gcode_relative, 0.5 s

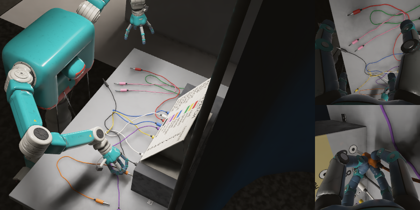R 551 -258 56, 73 0 -68, -47 72 -51, 10, tips 0 -8 118, 17 0 122, 0 15 121, -4 0 116. L 289 353 297, 16 0 -99, 69 71 12, 126, tips 0 73 123, 73 0 123, 0 -73 123, -72 0 123. Base. Camera 897 -1080 1513, -20 64 -74, 90 42 13

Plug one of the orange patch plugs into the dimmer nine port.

T1 G91 G1 X5.1 Y1.2 Z-0.5 A0.1 B-1.4 C-0.5 S0.0
